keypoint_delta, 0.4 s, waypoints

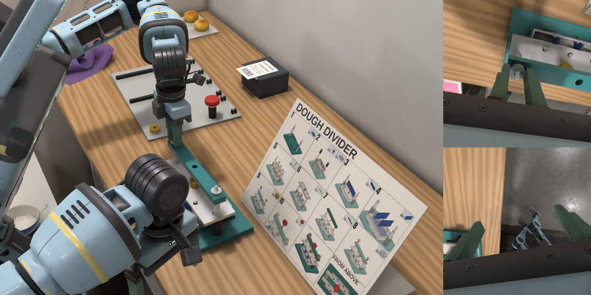R -97 731 593, 0 100 0, -65 0 -76, 110. L -123 813 1094, 0 100 0, 48 0 -88, 23. Base. Camera 1789, -1 61 79, 100 1 0

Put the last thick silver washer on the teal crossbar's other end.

R500500500 L500504500489500520511500480 B500500500
